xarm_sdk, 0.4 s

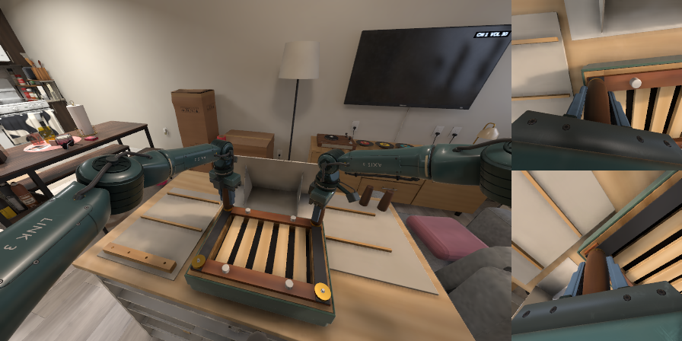R 550 -212 145, 0 0 -100, -77 64 0, 36. L 624 115 147, 1 0 -100, -52 -85 0, 35. Base. Camera 118 1 581, 86 1 -52, 1 -100 0
right.set_servo_cartesian([549.7, -212.4, 145.0, 180.0, 0.2, -129.5])
right.set_gripper_position(277)
left.set_servo_cartesian([623.9, 114.8, 146.8, 180.0, -0.5, -31.6])
left.set_gripper_position(272)
base.move(0.0, 0.0, 0.0)

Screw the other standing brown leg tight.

right.set_servo_cartesian([548.9, -213.3, 144.5, 179.9, -0.5, -129.1])
right.set_gripper_position(354)
left.set_servo_cartesian([623.1, 114.6, 146.9, 180.1, 0.0, -31.7])
left.set_gripper_position(0)
base.move(0.0, 0.2, 0.0)
